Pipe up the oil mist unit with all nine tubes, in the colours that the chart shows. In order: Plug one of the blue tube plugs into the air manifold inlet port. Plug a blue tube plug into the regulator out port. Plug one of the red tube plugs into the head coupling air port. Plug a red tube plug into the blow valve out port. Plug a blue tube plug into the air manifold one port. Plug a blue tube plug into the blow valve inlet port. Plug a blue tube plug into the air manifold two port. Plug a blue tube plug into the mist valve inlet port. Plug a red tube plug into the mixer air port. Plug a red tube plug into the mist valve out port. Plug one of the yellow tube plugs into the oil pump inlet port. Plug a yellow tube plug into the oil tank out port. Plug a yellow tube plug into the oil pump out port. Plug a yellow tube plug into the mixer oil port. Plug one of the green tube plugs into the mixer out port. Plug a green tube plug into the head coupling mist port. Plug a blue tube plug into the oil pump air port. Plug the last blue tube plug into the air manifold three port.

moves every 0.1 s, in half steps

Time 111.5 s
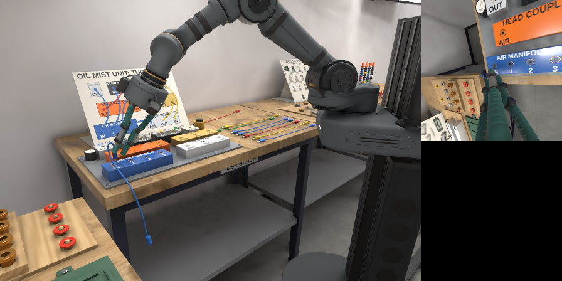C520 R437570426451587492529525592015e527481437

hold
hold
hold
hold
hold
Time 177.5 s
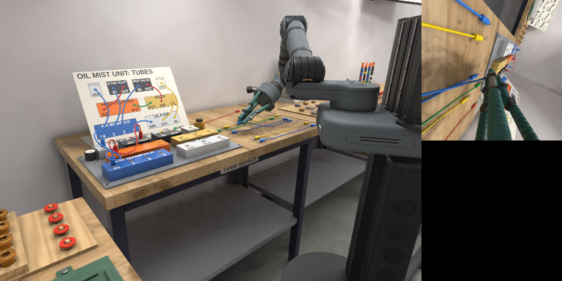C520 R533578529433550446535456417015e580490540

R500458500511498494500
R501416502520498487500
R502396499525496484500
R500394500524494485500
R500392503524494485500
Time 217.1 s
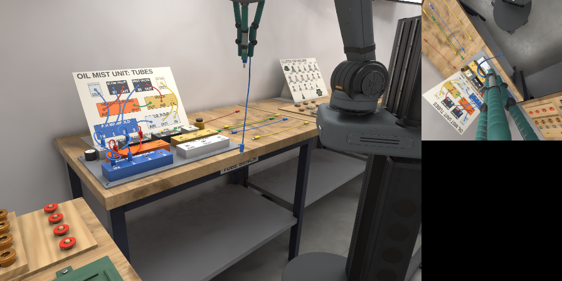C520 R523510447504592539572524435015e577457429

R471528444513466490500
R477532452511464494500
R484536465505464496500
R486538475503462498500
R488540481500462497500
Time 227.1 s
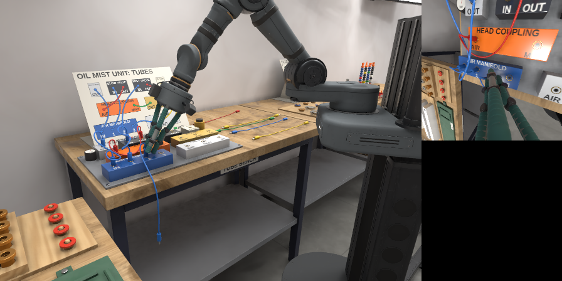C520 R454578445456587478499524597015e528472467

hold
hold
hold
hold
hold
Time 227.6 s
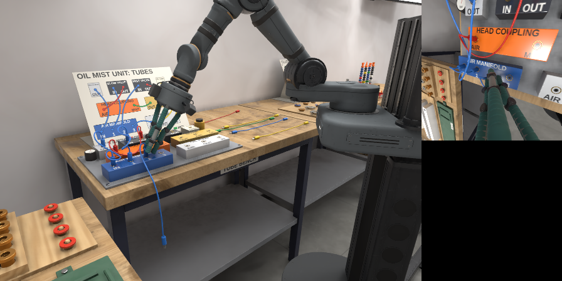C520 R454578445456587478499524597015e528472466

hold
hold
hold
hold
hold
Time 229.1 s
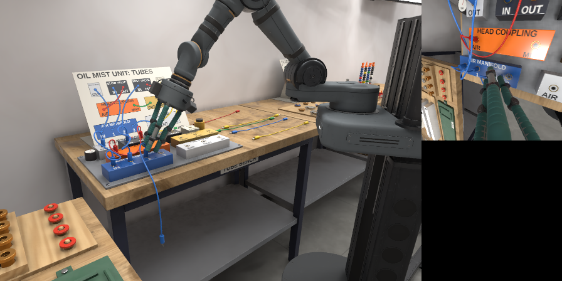C520 R454576446456587478499524597028e529471467

R537446503500508500500
R548450484499518498500
R546474461499528496500
R538502444501534494500
R531522437501538494500
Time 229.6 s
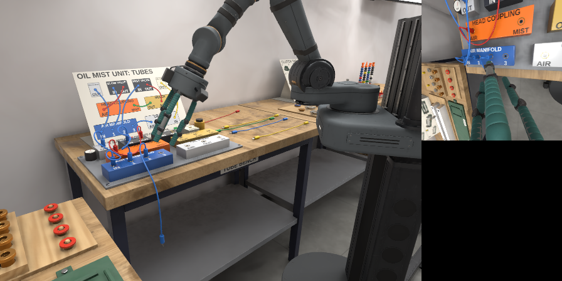C520 R465567438454588487521525595055e542462455

R531530434501540494500
R531532434501540494500
R532532436501538494500
R531538442501538494500
R529546446501540494500
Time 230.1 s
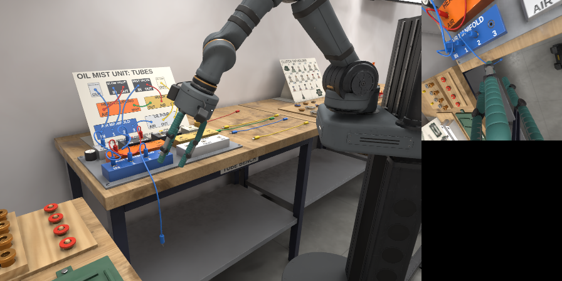C520 R473576421457590501553524581055e548469428

R526562451501538494500
R521582457502534493500
R512596473502526493500
R504600489501518494500
R500592500499510496500
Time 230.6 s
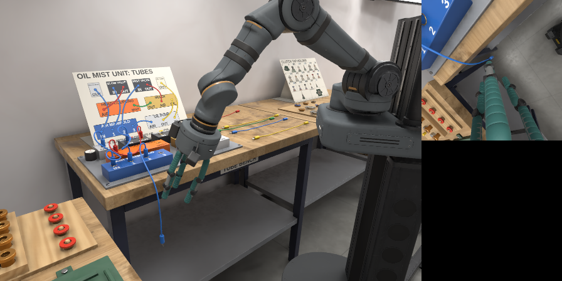C520 R476596414464592511572520566055e544487415

R500574503498506497500
R501546502499504498500
R500518500
hold
hold
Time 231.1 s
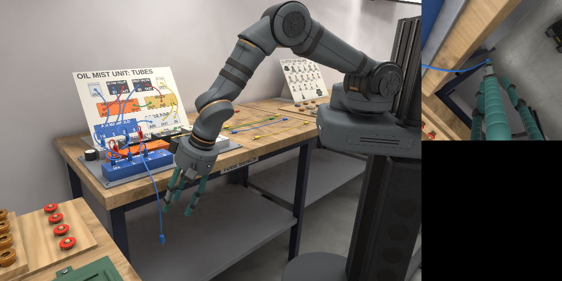C520 R476607414466593512574519564055e540495414

R500506500
R497530502
R491556504
R485578506
R480588507500500500500
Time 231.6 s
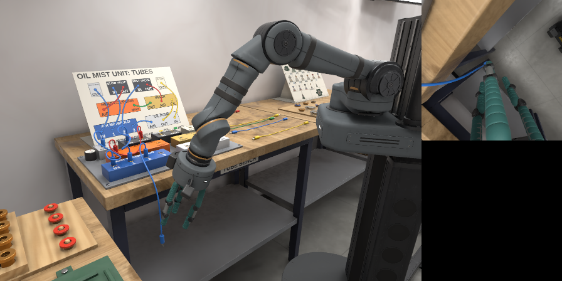C520 R474620415466593512575519564055e537504414

R474586512
R465574514500500500490
R464552515
R468532511
R482514506
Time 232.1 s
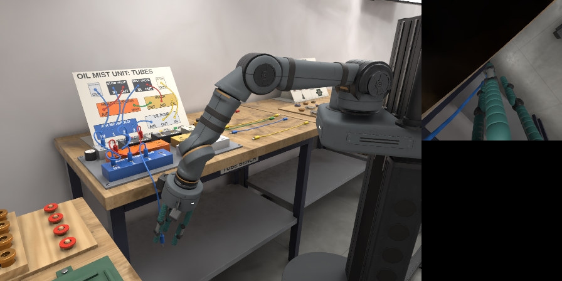C520 R466635418467594513575518564046e528520416

hold
hold
R498500501500500503487
hold
R500500500500500500500
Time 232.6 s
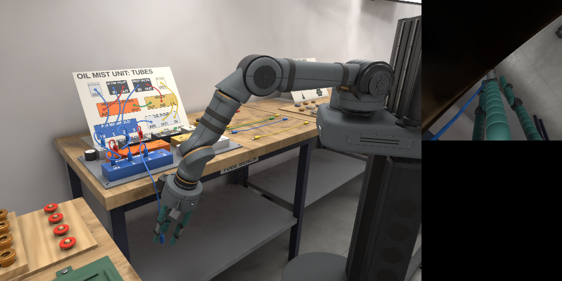C520 R466636419466593512575519564041e528521416

hold
hold
hold
R500500500500500500488
hold
hold
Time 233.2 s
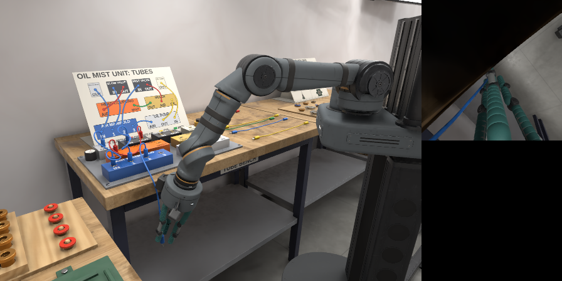C520 R466636419466593512575519564027e528521416

hold
hold
hold
hold
hold
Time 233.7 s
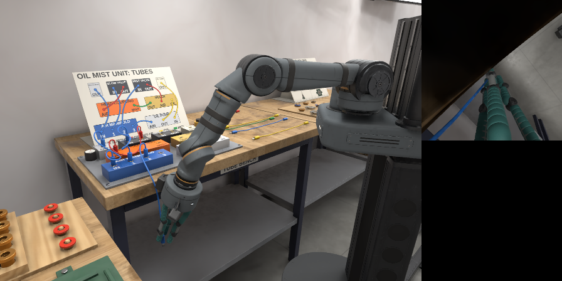C520 R466636419466593512575519564020e528521416

hold
hold
R502498499
R506498498
hold
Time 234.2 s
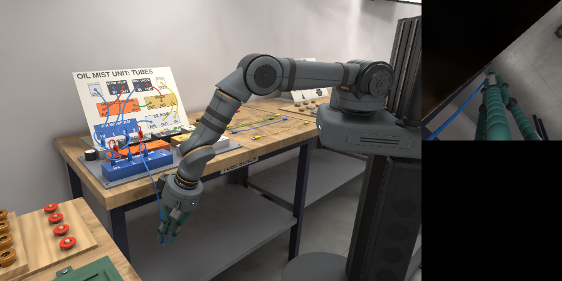C520 R466635418466593512575519564020e528521416

R502500499
hold
R500500500500500500480
R500500500
hold
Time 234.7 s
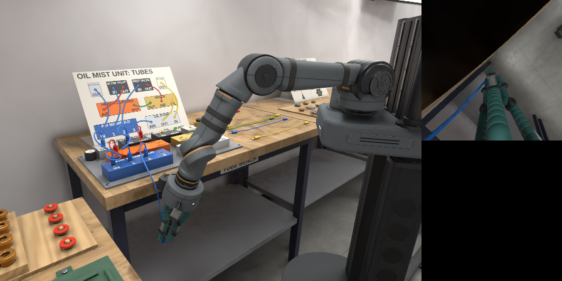C520 R466635418466593512575519564017e528521416

R500502500
hold
hold
hold
hold
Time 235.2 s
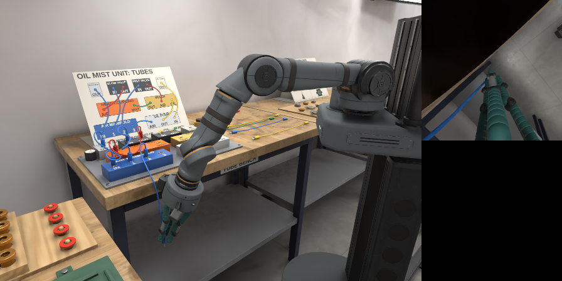C520 R466635418466593512575519564015e528521416

hold
R500498500
hold
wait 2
R503470498
R509438496
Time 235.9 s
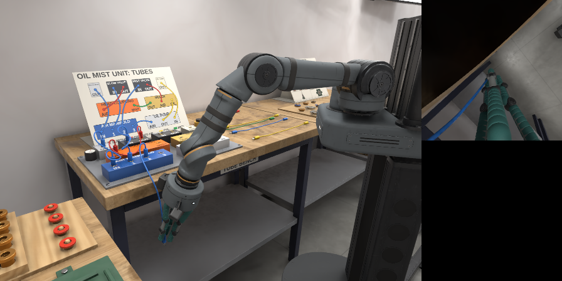C520 R466633418466593512575519564015e529519416

R514412492e512416496
R516400491
R514394495
R516394498500500497500
R513392500500498497500
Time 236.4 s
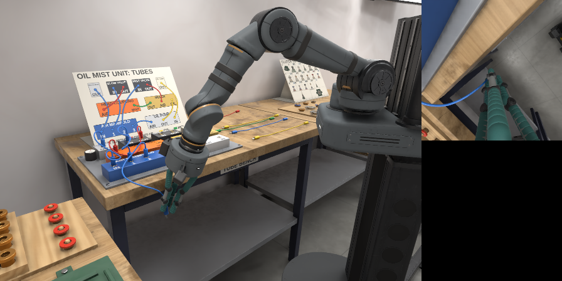C520 R470607417465593512574520564015e535495416

R510392507502498499500
R510392513502496499500
R508392517499494498500
R505394524499494498500
R503396528502494499500
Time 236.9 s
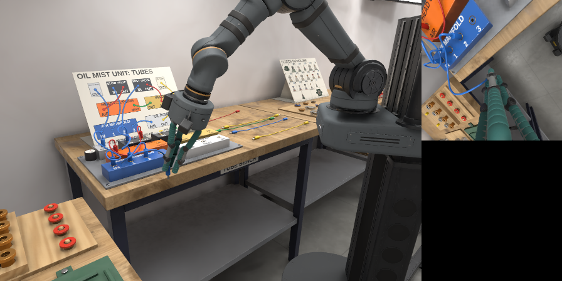C520 R473577420464593510571520567015e546474422

R503396528502494499500
R503394528499494498500
R502394529499494498500
R502396529500494500500
R500396530500492500500
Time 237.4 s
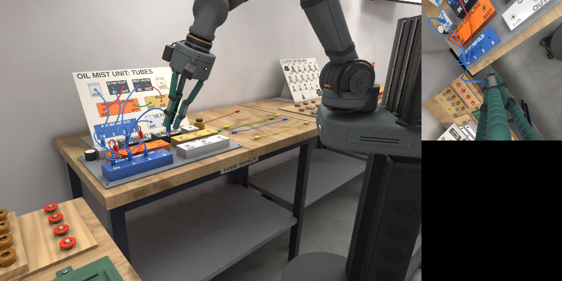C520 R474549428464593509567520572015e556462430

R498396534500492500500
R487406550500492500500
R476420565500492500500
R461446579500492500500
R449472588500492500500
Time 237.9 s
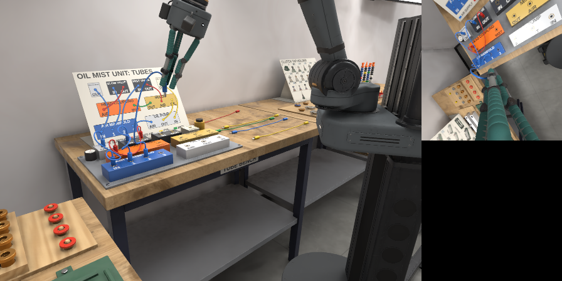C520 R471528440463593506562520576015e556459440

R443494595500492500500
R445508596500492503500
R455522596500492503500
R465532596500492503500e465520551
R476546595500492503500e476518548
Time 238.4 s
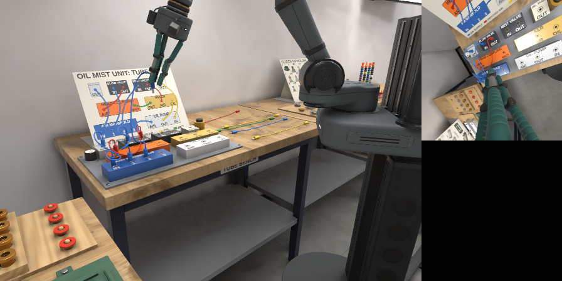C520 R458529465463593504556519580015e543464455

R487556590501494504500e484512549
R500564587502494503500e490508547
R508570581501494502500e491510544
R509574578500494500500e486512545
R507578572500494500500
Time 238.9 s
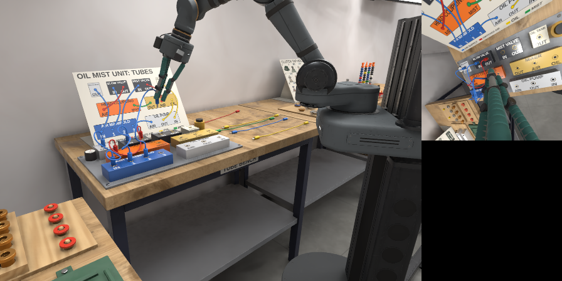C520 R456548490461592501550520584015e538467468

R501584562501496502500
R497586542501498502500
R493574520
R490558507
R494532499
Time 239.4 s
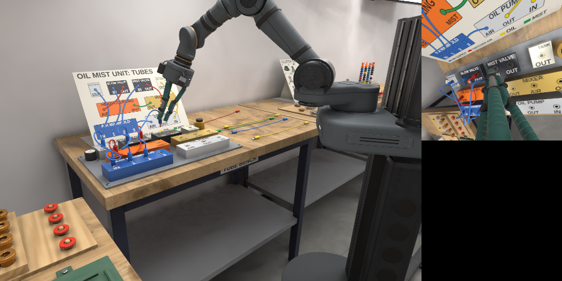C520 R455567501461592500548520586015e531474477

hold
hold
hold
hold
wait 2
R500508497
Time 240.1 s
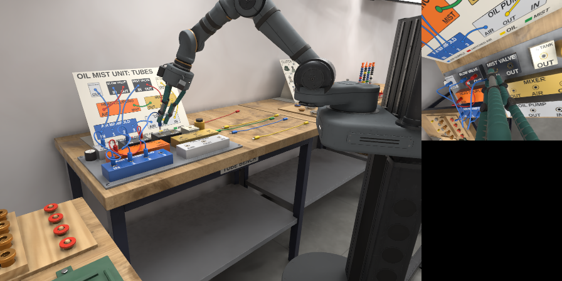C520 R455569500461592500548520586015e531475476

R504518495
R503520498
R500516500
R498512501
R498512501
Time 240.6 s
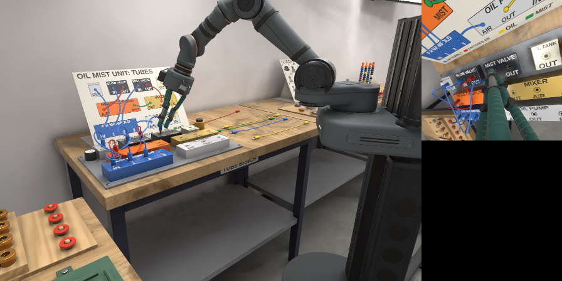C520 R455574500461592500548520586015e530476477

R498510501
R500508500
R500508500
hold
hold
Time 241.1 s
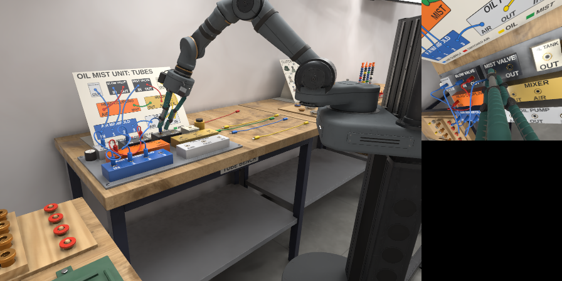C520 R455575500460592500547520586015e529477477

R500510500500496500500
R500516500500492500500
R501518502499488498500
R501518502500482497500
R501522502500480497500
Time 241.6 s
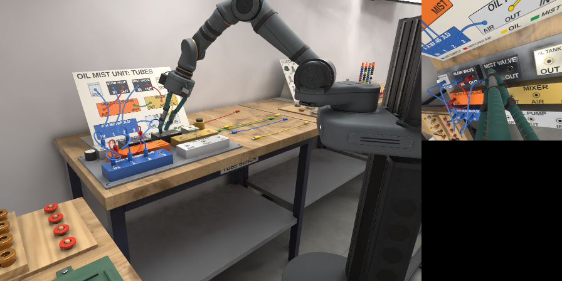C520 R455576500460592497541521589015e529477479

R501524502500478497500
R501524502500476497500
R501520502500476497500
R501520502500480497500
R501520502499486496500
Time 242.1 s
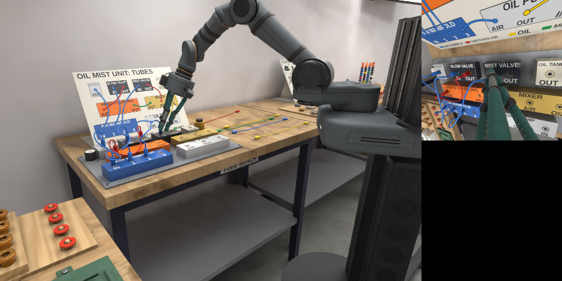C520 R455577501461591489520521596015e527479484

hold
hold
hold
R500508500
R500496500
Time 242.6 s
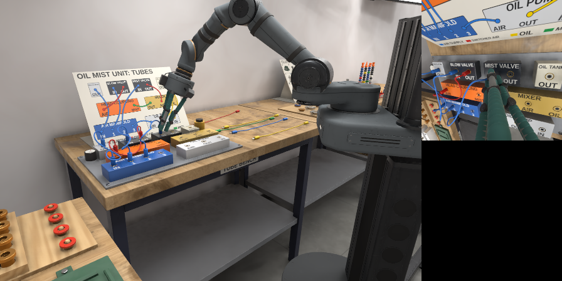C520 R455577501462591487518521596015e527479485

R500494500
R500494500
R500494500501500502500
hold
hold
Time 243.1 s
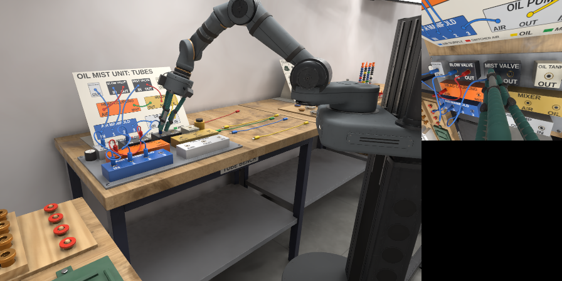C520 R455577501463592488518520596015e527479485

R500494500500500500510
R500494500498500501508
hold
R503502500500500500500
R501498502500500500505
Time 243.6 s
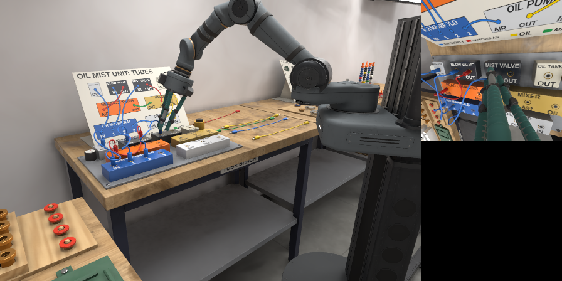C520 R455576501463592488518520596023e527479485

R510476503
R519450506
R528428507
R531416502
R526412495
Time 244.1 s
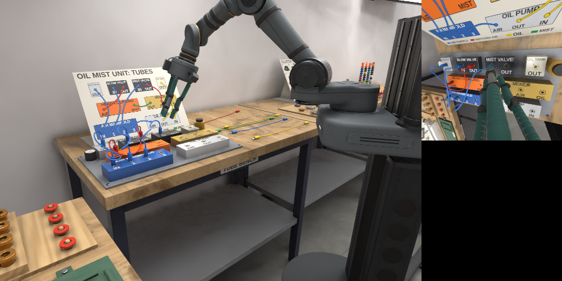C520 R460562502462592488518520596028e535471483

R520416487
R515432484
R510450487
R505474494
hold
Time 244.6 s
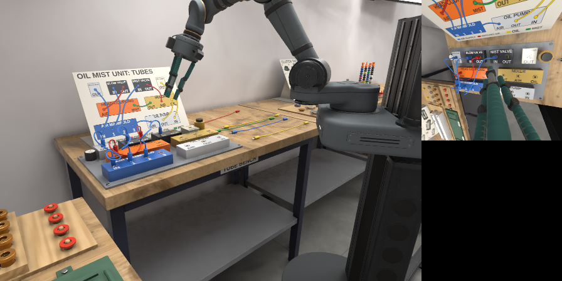C520 R464546499462592488518520596028e542465479

hold
R499500498
B499499501
B495493507
B487481517
